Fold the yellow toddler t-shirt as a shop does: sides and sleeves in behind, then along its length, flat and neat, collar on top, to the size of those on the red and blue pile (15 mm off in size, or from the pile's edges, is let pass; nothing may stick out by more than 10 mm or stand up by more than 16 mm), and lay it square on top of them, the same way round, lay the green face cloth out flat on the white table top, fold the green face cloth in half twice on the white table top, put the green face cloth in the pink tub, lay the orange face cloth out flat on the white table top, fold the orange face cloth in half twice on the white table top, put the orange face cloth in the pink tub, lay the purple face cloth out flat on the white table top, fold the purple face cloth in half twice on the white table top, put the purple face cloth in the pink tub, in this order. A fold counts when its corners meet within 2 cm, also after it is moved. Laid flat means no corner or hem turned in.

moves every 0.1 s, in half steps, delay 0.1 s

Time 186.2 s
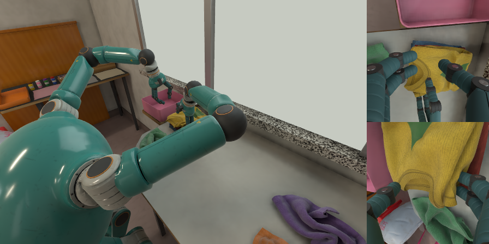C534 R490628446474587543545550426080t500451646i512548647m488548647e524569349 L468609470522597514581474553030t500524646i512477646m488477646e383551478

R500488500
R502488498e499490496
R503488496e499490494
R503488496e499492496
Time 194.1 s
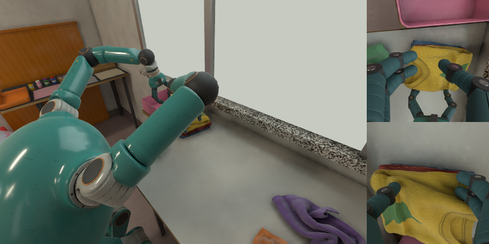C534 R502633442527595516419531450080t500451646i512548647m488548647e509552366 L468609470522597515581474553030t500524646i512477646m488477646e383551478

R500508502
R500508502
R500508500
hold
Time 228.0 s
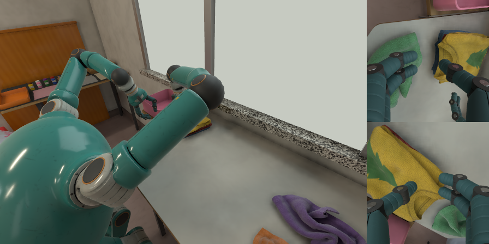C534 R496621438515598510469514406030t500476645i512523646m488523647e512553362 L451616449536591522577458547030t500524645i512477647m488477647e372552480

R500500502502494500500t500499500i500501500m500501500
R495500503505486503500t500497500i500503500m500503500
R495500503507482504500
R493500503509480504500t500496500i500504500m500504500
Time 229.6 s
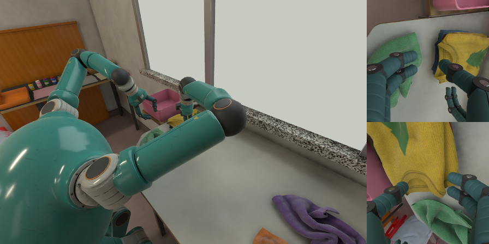C534 R492626440487591539530541414057t500462645i512536646m488537647e523564347 L451616449536591522577458547030t500524645i512477647m488477647e372552480

R502522500
R500530500502496500500
R498528500
R500522500
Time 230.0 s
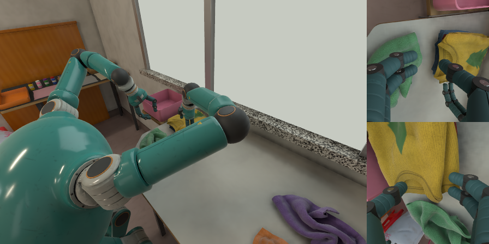C534 R492631440483590540536544418059t500461645i512537646m488538647e525568346 L451616449536591522577458547030t500524645i512477647m488477647e372552480

R500512502
R500508502
R499504506
R496502509
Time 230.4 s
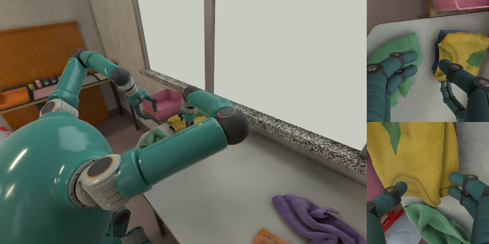C534 R492633441483590541536544418059t500461645i512537646m488538647e525570346 L451616449536591522577458547030t500524645i512477647m488477647e372552480

R494500511
R494500511
R496500511e493492515
R496500511e494490511
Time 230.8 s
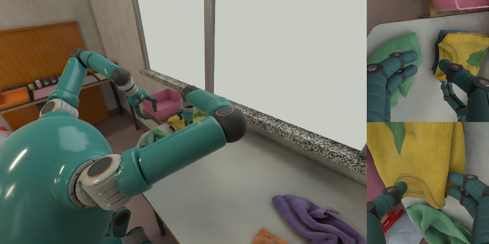C534 R491634443483590540536544418059t500461645i512537646m488538647e525570348 L451616449536591522577458547030t500524645i512477647m488477647e372552480

Re496496507
hold
hold
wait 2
R499500506
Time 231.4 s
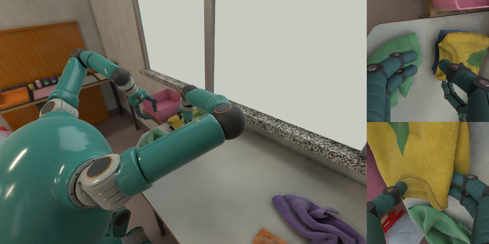C534 R491634444483590540536544418059t500461645i512537646m488538647e524569350 L451616449536591522577458547030t500524645i512477647m488477647e372552480

R496502509
R496502509
R498504510
R499508506
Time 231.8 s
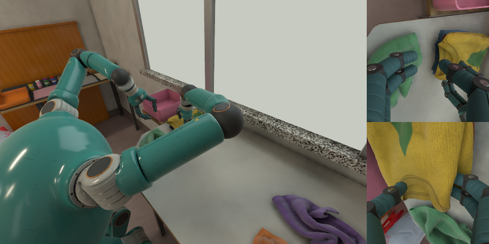C534 R490634446483590540536544418059t500461645i512537646m488538647e523569351 L451616449536591522577458547030t500524645i512477647m488477647e372552480

R500512502
R500514500
R500512500
Ri500501501
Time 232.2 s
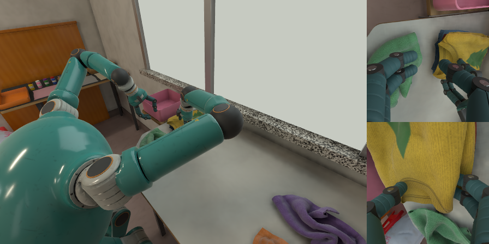C534 R490636447483590541536544418059t500461645i512537646m488538647e523570352 L451616449536591522577458547030t500524645i512477647m488477647e372552480

R500502500
R500492500m500501500
R500480500
R500474500
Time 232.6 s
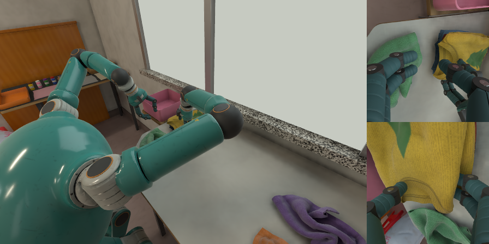C534 R490635446483590540536544418060t500461645i512538647m488538646e523570352 L451616449536591522577458547030t500524645i512477647m488477647e372552480

R500474498
R503478495
R504486491
R505490487
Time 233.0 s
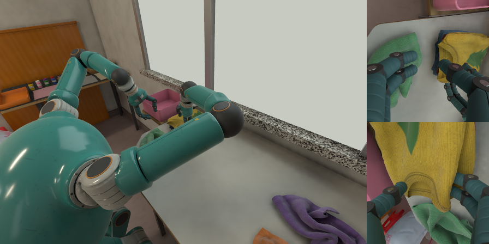C534 R490630446483590541536544418060t500461645i512538647m488538646e523568351 L451616449536591522577458547030t500524645i512477647m488477647e372552480

R507492483
R510492480
R510492480
R507490485
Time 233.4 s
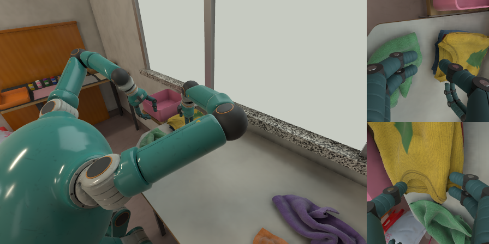C534 R492628442483590541536544418060t500461645i512538647m488538646e524567347 L451616449536591522577458547030t500524645i512477647m488477647e372552480

R504488491
R503492496
R500496498
hold
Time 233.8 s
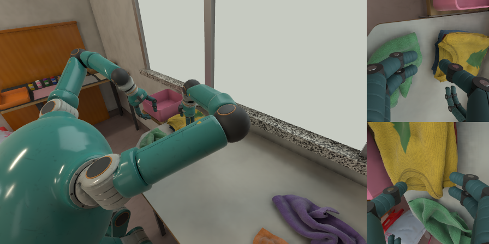C534 R493626440483590541536544418060t500461645i512538647m488538646e525567345 L451616449536591522577458547030t500524645i512477647m488477647e372552480

R500500500
hold
R505502495504500503500t500504500i500497499m500497500
R506502489509500504500t500503500
R509502485515500505500t500505499i500496499m500496499
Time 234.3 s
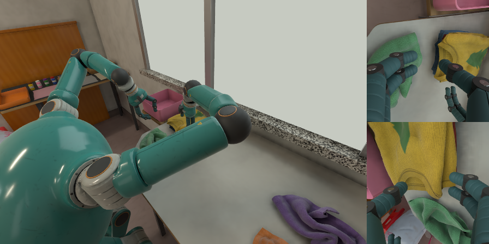C534 R494626439482589542535546419058t500463645i512537647m488537647e525567343 L451616449536591522577458547030t500524645i512477647m488477647e372552480

R507504485517500507500t500513498i500490499m500490499
R507506487519500508500t500501500i500499500m500499500
R506508491521500508500t500507499i500494500m500494500
R505510493521500508500t500499501i500498501m500498501
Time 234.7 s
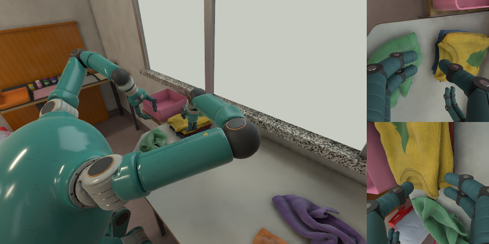C534 R495627437477581554533558426045t500470645i512532646m488531646e528570334 L451616449536591522577458547030t500524645i512477647m488477647e372552480

R505512495521500508500t500505500i500496500m500496500
R503512496521500508500t500501501i500498500
R502514498517500507500t500504500i500497500m500497500
R500518500511500506500t500510497i500491498m500491498
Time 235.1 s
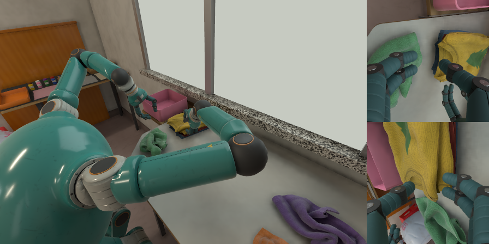C534 R495630436472570565529571436038t500473645i512528646m488528646e530576326 L451616449536591522577458547030t500524645i512477647m488477647e372552480

R498518502507500504500t500502500i500498500m500498500e500508498
R496514507t500497501
R495508513m500503501
R493504515
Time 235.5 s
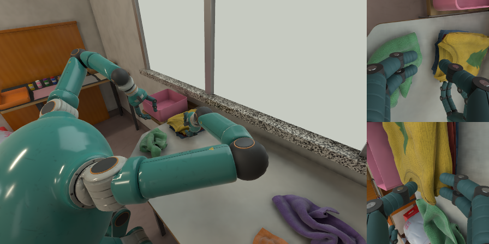C534 R495633437470567568527575439033t500475645i512525646m488525646e530578325 L451616449536591522577458547030t500524645i512477647m488477647e372552480

R493502515
R493502517
R493500517
R493498517
